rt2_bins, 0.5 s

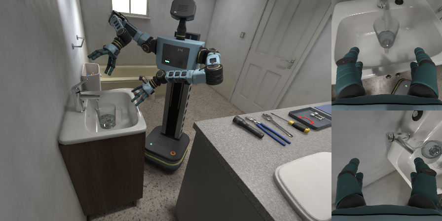R 523 -284 401, 74 -20 -64, -62 17 -77, 112, tips 19 -66 131, 19 66 131, -19 66 131, -19 -66 131. L 430 -119 209, 44 -62 -65, -82 -57 -2, 112, tips 19 66 131, 19 -66 131, -19 -66 131, -19 66 131. Camera 1171 380 695, -79 -30 -54, -41 90 11

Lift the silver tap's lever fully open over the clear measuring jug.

1 128 128 128 128 128 128 0 128 128 128 128 128 128 128 128 128 128 128 128 128 128 128 128 128 128 0 128 128 128 128 128 128 128 128 128 128 128 128
